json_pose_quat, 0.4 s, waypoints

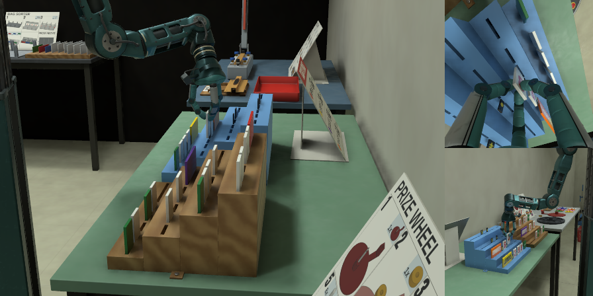R 443 50 142, 2 4 -100, -18 98 3, 10, tips 0 -14 152, 10 6 151, -12 7 152. Base. Camera 143 -1437 519, 21 93 -30, 97 -22 -1
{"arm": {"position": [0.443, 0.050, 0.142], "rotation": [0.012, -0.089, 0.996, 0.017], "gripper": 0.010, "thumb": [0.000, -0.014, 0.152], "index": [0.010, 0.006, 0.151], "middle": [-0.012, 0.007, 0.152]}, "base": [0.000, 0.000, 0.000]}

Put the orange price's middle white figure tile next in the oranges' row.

{"arm": {"position": [0.443, 0.052, 0.132], "rotation": [0.008, -0.090, 0.996, 0.018], "gripper": 0.000, "thumb": [0.000, -0.011, 0.151], "index": [0.003, 0.002, 0.147], "middle": [-0.007, 0.004, 0.149]}}
